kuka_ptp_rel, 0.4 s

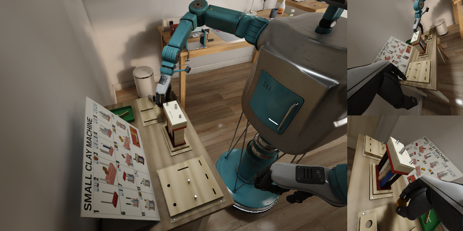R joints 112 64 -122 110 84 -33 6, 501 -260 112, 0 -1 -100, 75 66 0, 20, tips 15 29 124, 24 64 125, 6 64 125. L joints 101 85 -78 129 100 -64 -1, 400 280 254, 0 0 -100, -69 72 0, 35, tips 15 -12 125, 15 -81 126, 7 -43 74. Torso joints 285. Base. Camera 658 340 667, -22 -65 -72, -94 35 -3

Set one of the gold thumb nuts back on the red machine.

R: PTP_REL {A1 -0.55, A2 -6.10, A3 12.42, A4 -11.73, A5 32.64, A6 -20.59, A7 -47.25}
R: GRIP(5.2)
R: SET_thumb({thumb_x 0.1, thumb_y 1.6, thumb_z -0.6})
R: SET_index({index_x 0.0, index_y -1.1, index_z -0.3})
R: SET_middle({middle_x 0.1, middle_y -0.8, middle_z -1.2})
L: PTP_REL {A1 -0.20, A2 -0.17, A3 -0.17, A4 -0.28, A5 -0.12, A6 0.17, A7 -0.17}
L: GRIP(35.5)
SET_torso({t1 0.8})
